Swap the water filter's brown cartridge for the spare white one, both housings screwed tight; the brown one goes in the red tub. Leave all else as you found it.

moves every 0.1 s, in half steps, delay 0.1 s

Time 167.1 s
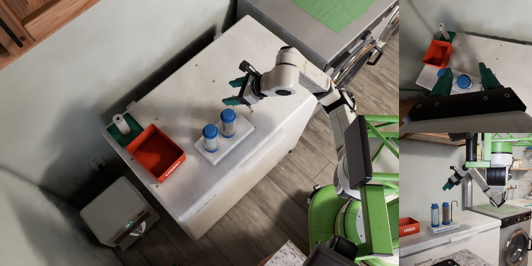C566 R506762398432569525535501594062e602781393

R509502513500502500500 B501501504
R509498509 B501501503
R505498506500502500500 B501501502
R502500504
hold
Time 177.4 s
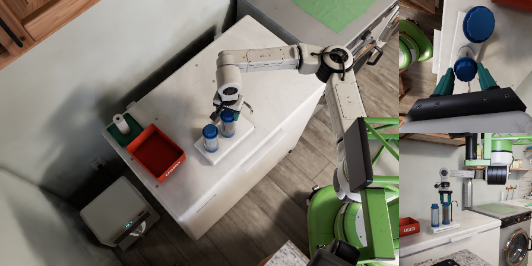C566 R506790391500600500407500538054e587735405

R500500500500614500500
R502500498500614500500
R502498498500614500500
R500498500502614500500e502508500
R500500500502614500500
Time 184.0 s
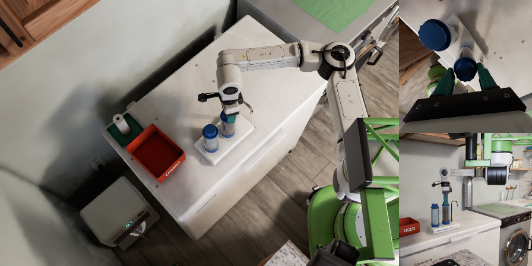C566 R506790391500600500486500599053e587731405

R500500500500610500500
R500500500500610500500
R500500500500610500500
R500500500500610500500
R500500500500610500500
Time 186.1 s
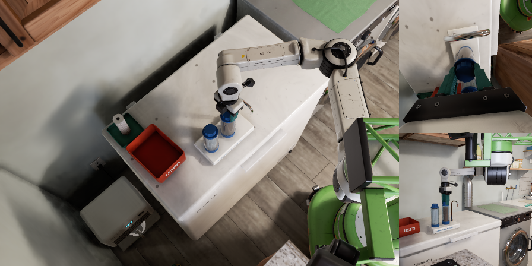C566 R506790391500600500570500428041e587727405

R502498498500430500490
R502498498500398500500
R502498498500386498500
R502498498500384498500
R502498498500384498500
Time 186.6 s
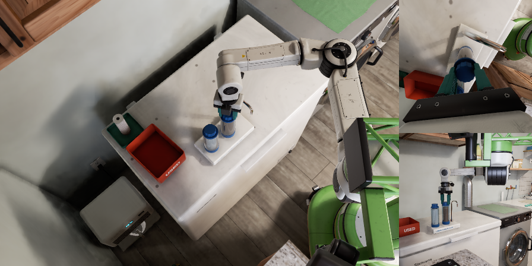C566 R506790391500600500596500473041e587727405

R502498498500384498500
R502498498500384498500
R502498498500386498500
R502498498500386498500
R502498498500384498500
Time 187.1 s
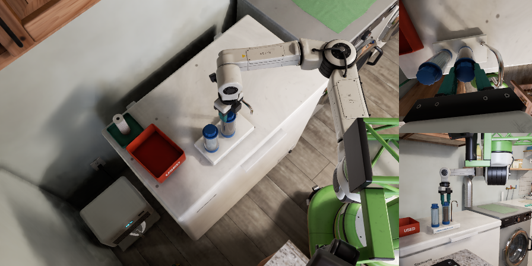C566 R506790391500600500564501577041e587728405

R502498498502384498500
R502498498502384500500
R502498498502384500500
R502498500502384500500
R502498500502384500500
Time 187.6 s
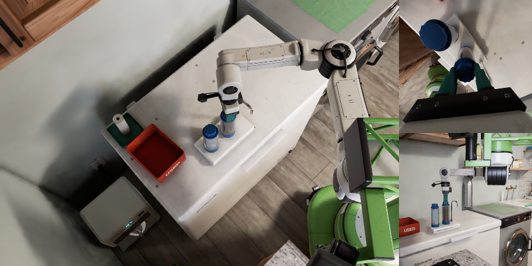C566 R506790391500600499465500594041e587729405

R502498500502384500500
R502498500502384500500
R502498500502384500500
R502498500502384500500
R502498500500386500500
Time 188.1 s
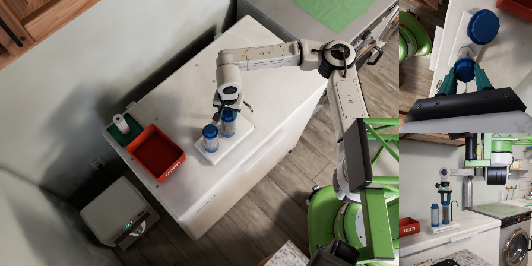C566 R506789391500600500401500517041e587729405

R502498500500386500500
R502498500500384500500
R502496500500384500500
R502496500500410500500
R502498498500456500500
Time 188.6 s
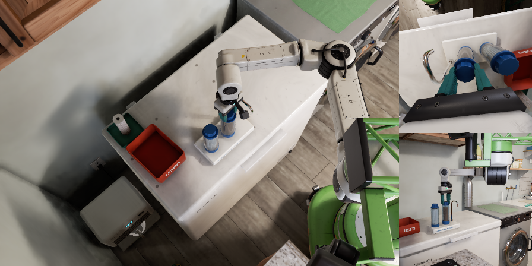C566 R506789391500600500436500423041e587729405

R502498498500488500500
hold
hold
R502498500500500500513
hold
hold
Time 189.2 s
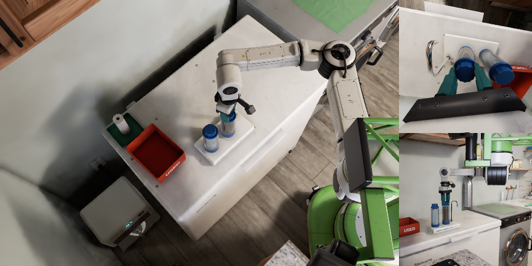C566 R506789391500600500453500412041e587729405

hold
hold
hold
R500498500500524500500
R500498500500566500500
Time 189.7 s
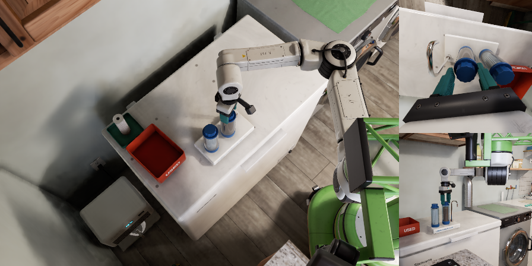C566 R506789391500600500451500413054e587729405

R500500500500598500500
R500500500500608500500
R500500500500610502500
R500500498500610502500
R500500498500610500500
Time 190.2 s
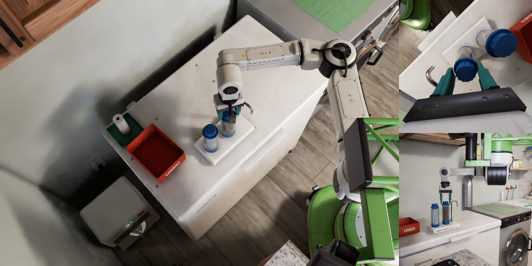C566 R506789391500600500403500474054e587728405

R500498500500610500500
R500498500500610500500
R500500500500610500500
R500500500500610500500
R500500500500610500500
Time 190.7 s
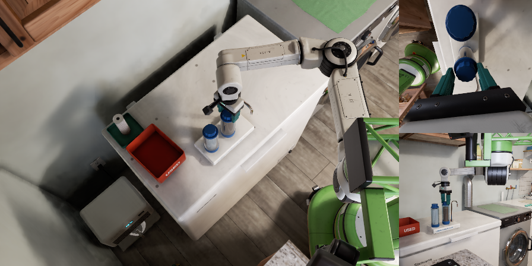C566 R506789391500600500434500575054e587726405

R502500500500610500500
R500500500500610500500
R500498500500610500500
R500498500500608500500
R500500500502608500500
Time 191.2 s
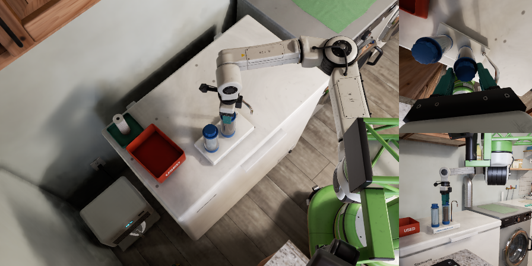C566 R506789391500600500528500596054e587724404

R500500500502610500500
R500500498500610502500
R502500500500610502500
R502498500500610500500
R500498500500610500500
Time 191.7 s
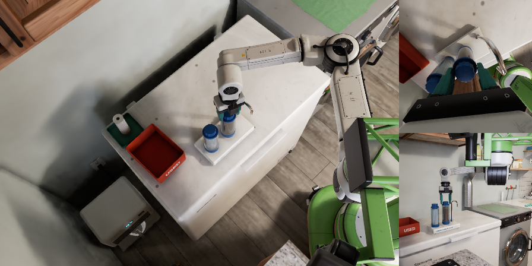C566 R506789391500600500593500537054e587721404

R498500500500610500500
R500500500500610500500
R500498500500610500500
R500498500500610500500e505622512
R500500500500586500500e503682510
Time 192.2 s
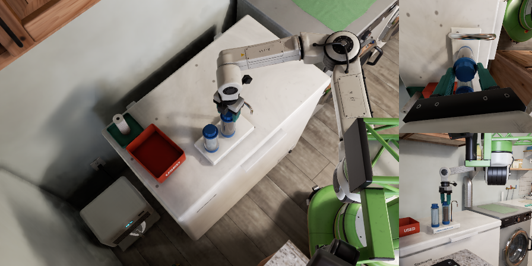C566 R506789391500600501576500435054e586716403

R502504502500552500500
R504502502500518500500
R502498500
R500500500500500500460
R500500498500498500460
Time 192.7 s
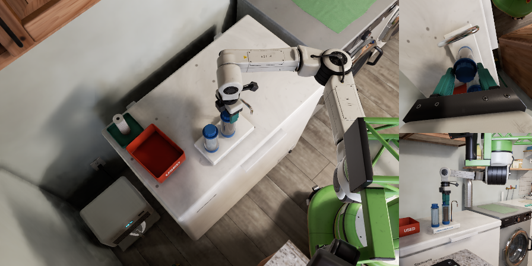C566 R506789391500600500552500415054e587739405

R500498500500498500460
R500498500500500500460
R500498500500500500460
R500498498500500500490
R500498498500476500490
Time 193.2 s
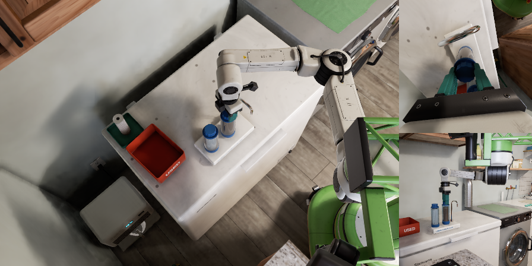C566 R506789391500600500553500415041e587739405

R500498498500432500490
R500498498500398500500
R502498498500386500500
R502498498500384500500
R502498498500386498500
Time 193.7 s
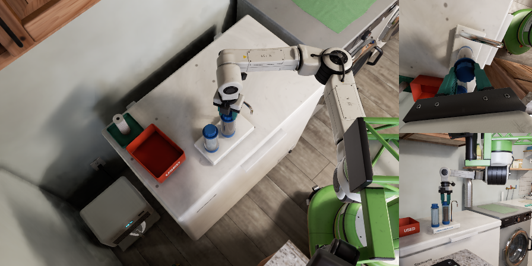C566 R506789391500600500596500472041e587738405

R502498498500386498500
R502496498500384500500
R502496498500384498500
R502496498500386498500e496502500
R502496498500386500500
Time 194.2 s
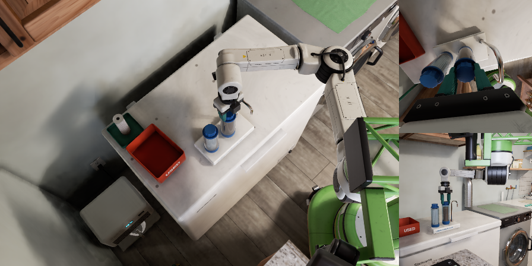C566 R506789391500600500573500569041e587736405

R502496498500384500500
R502496498500384500500
R504496498502386500500
R504496498502386500500
R504496498502384498500
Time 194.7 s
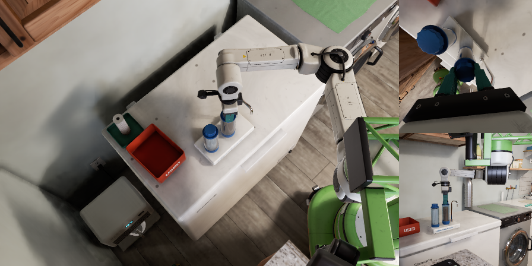C566 R506789391499600500478500598041e587736405

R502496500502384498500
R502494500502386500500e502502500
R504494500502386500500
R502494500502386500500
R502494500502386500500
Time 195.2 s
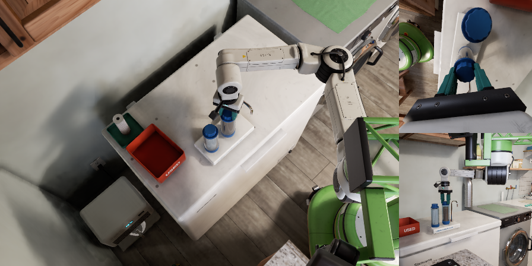C566 R506789391500600499408500540041e587735405

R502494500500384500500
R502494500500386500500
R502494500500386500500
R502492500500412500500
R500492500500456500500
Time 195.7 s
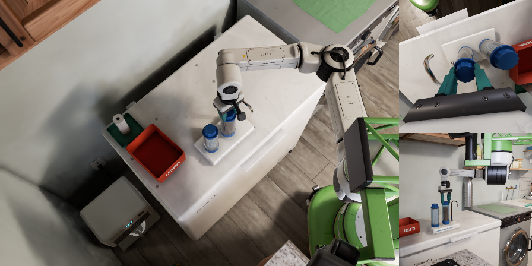C566 R506788391500600500419500441041e587734405

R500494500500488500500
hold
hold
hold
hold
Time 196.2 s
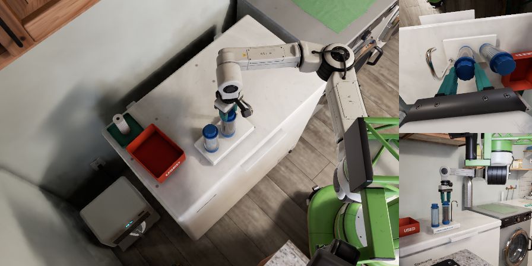C566 R506787391500600500432500426040e587733405

hold
hold
R500502498
hold
hold
R500502500500500500513
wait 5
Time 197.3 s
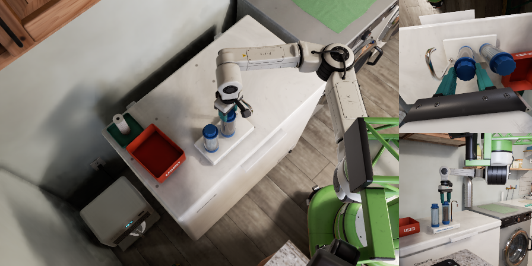C566 R506787391500600500432500426045e587733405

R500500500500524500500
R500500500500564500500e502510500
R500500500500594502500
R500500500500606502500
R500500500500608500500
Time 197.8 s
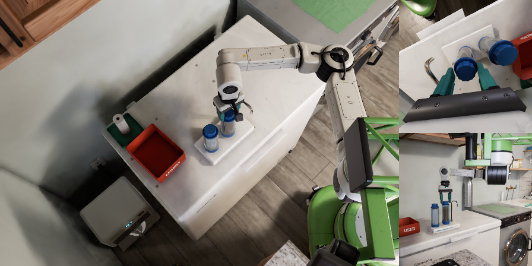C566 R506788391500600500409500458053e587734405

R500500500500608500500
R500500500500606500500
R500500500500606500500
R500500500500608500500
R500500500500608500500e502510500
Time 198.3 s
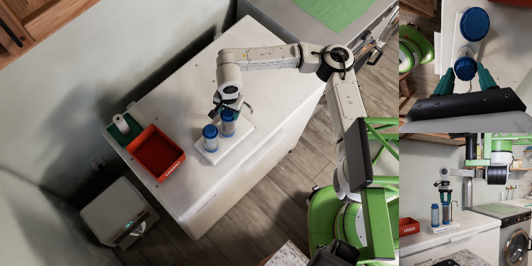C566 R506788391500600500415500553053e587734405

R500500500500606500500
R500502498500606500500
R500500498500608500500
R500500500500608500500
R500500500500606500500
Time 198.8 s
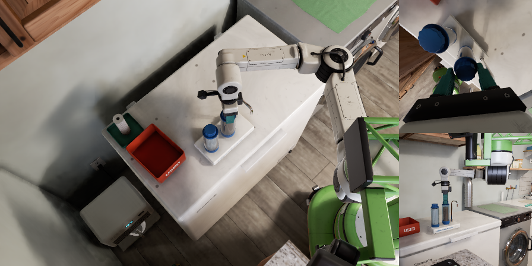C566 R506788391500600500497500600053e587735405

R500500500502606500500
R500500500502608500500e502508500
R500502500500608500500
R500502500500606500500
R502500500500606500500
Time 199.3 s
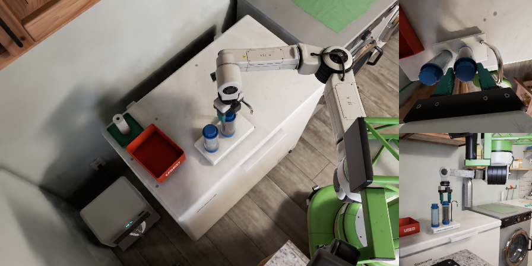C566 R506789391500600500582500558053e587736405

R502500498500606500500
R500500500500608500500
R500500500500608500500
R500500500500606500500e502506500
R500500500500582500500
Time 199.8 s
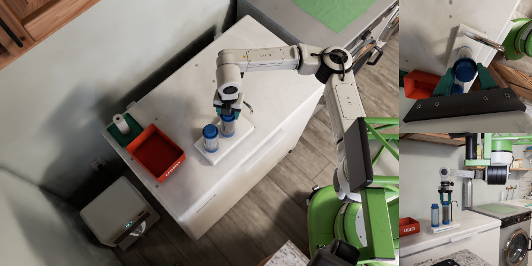C566 R506789391500600500593500464053e587737405

R500500500500542500500
hold
hold
R500500500500500500460
R500500500500500500460
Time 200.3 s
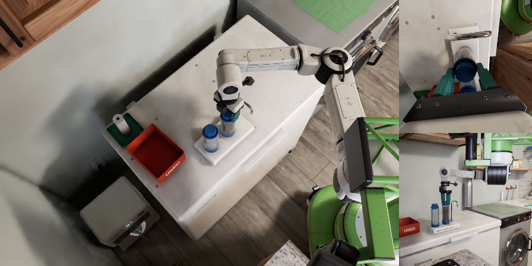C566 R506789391500600500574500432053e587737405

R500500500500500500460
R500498498500500500460
R500498498500500500460
hold
R500498500500476500500
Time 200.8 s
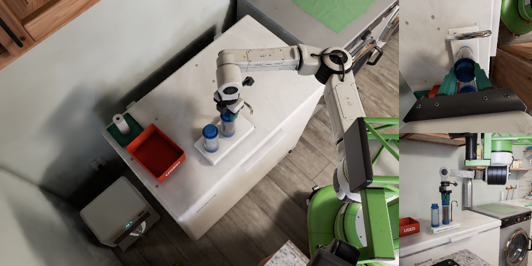C566 R506789391500600500573500432041e587737405

R500498500500434500500
R500498500500404500500
R500498500500394500500
R500498500500394500500e502502500
R500498500500394500500
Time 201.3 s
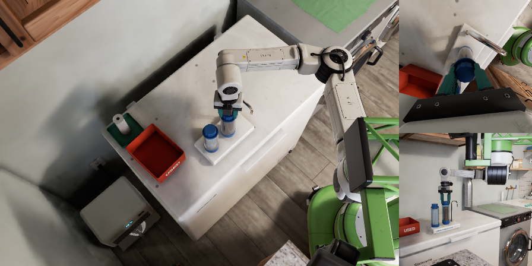C566 R506789391500600500600500496041e587736405

R500498500500394500500
R500498500500392500500
R502498500500392500500
R502498500500394500500
R500498498500394500500
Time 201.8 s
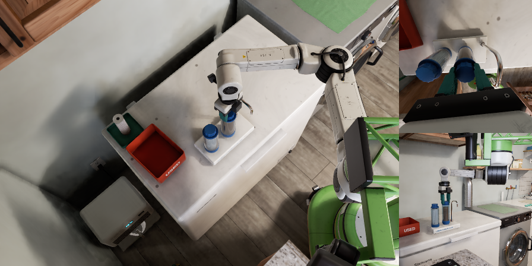C566 R506789391500600500559500581041e587735405

R500498498500392500500e500500500
R500498500500392500500
R500498500498394500500
R500496500500394498500
R500498498500392500500
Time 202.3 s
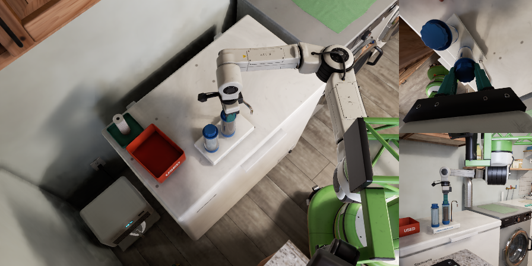C566 R506789391500600500466500594041e587735405

R502498500500392500500e502502500
R502498500500394500500
R500496500500394500500
R500496500500394498500
R500500500500392498500
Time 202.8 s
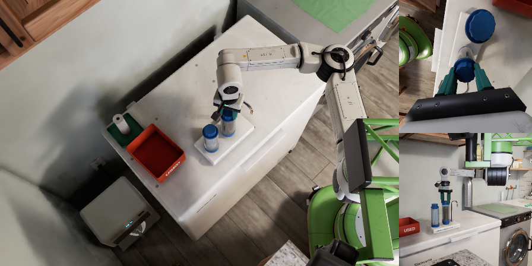C566 R506788391500600500403500524041e587734405

R500500500500392500500
R500498500500394500500
R500496500500394500500
R500496498500416500500
R500494500500458500500
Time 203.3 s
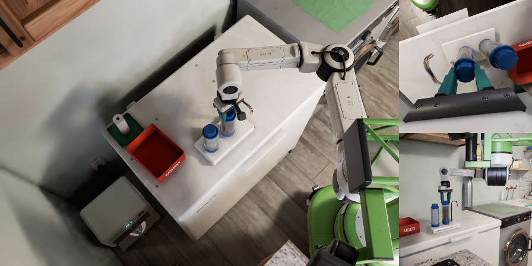C566 R506788391500600500425500434041e587733405

hold
R500496500
R502498500500500500500
hold
hold
R500474498500506500500
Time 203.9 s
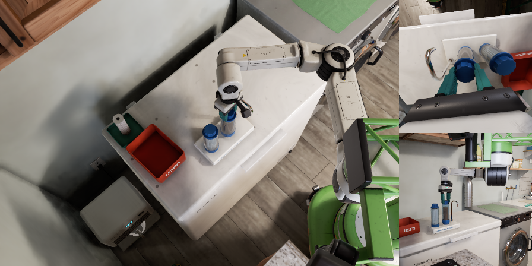C566 R506787391500600500433500426041e587733405

R500450498500512500500
R500432500500520500500
R500428500500530500500
R500426500500534500500
R500426500500534500500
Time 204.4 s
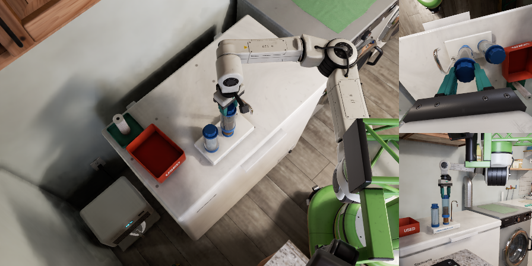C566 R506775391500600500422500437041e587726404

R500426500500534500500
R500430500500532500500e499444490
R500442500500526500500e503436486
R500456500500520500500
R500476500500512500500
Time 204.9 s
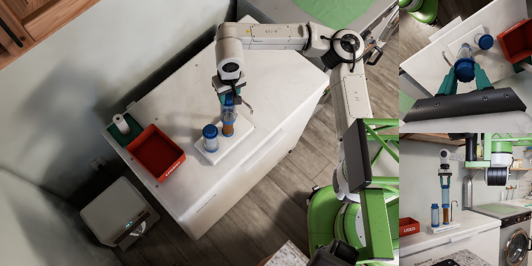C566 R506758391500600500408500460041e586712402

hold
R500498500
hold
hold
R502468500500510500500
R506436502500524500500
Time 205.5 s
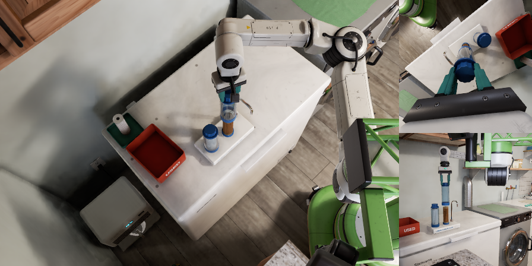C566 R506753391500600500405500467041e586709401

R517424509500532500500
R528434520500536500500
R548454532500538500500
R565476541500538500500
R580498551500538500500
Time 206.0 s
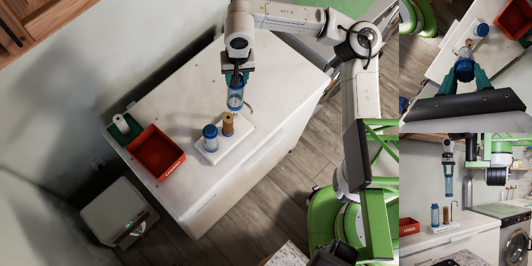C566 R514738396500600500400500498041e592700398

R588510557500538500500
R591516562500538500500
R591518560500538500500
R582528553500538500500
R571540544500538498500e559514485
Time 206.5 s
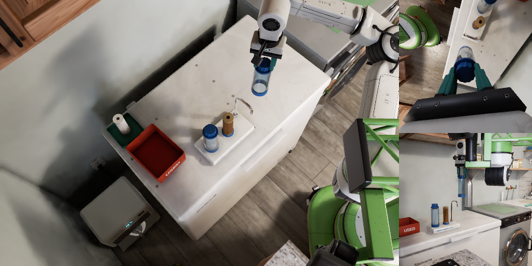C566 R537741411499600500406499533041e614702396

R551560534500538498500e547520490
R536576523500538500500
R519592512500538500500
R508602505500538500500
R500608502500538500500
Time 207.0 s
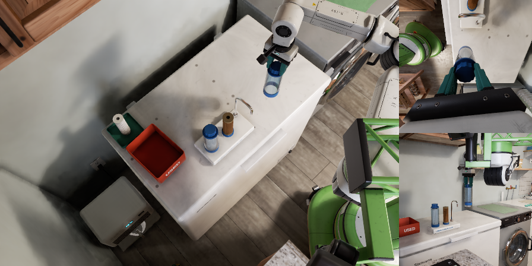C566 R547761418500600500423500564041e625710394

R500608500500538500500
R498610498502538500500
R500606498502538500500
R500592500500532500500
R500574500500524502500
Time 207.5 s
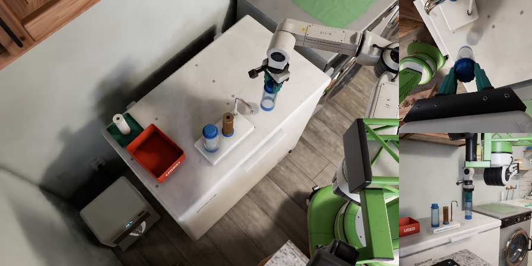C566 R547790418500600500449500586041e626724396

R500554500500514502500
R502534500500506500522
R500516500
hold
hold
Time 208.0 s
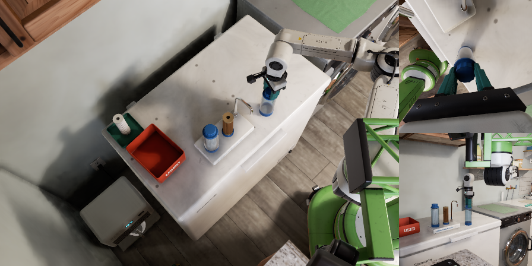C566 R547800418500600500458500591041e626730397

hold
hold
hold
hold
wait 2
R500472500498506504500
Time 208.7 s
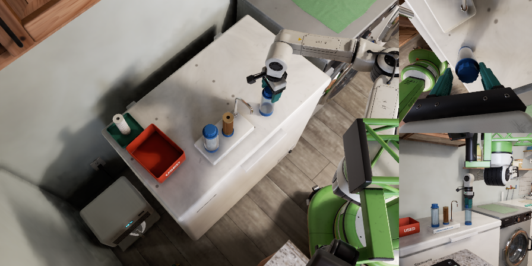C566 R547801418500600500457500590063e626731397

R498444500495514510497
R496424498495522516500
R490424495492526519500
R485428491494530522500
R475436484494530522500
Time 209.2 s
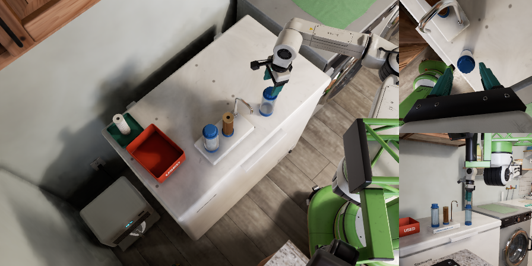C566 R545785418487599497474500596060e631727395

R466446475496530522500
R456456468496530524500
R449466462498530524500
R441476457500530524500
R434482452502530524500
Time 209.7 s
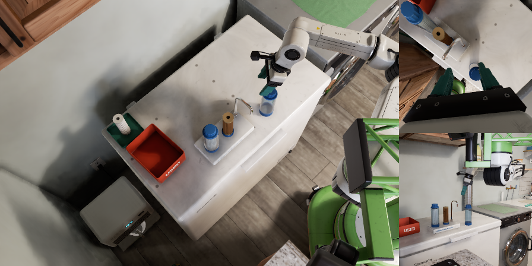C566 R535773410467594501502500600060e635725392

R432484450502530524500
R432484450504530524500
R434486450504530522500
R437492455506530523500
R443498459506532523500e456492519
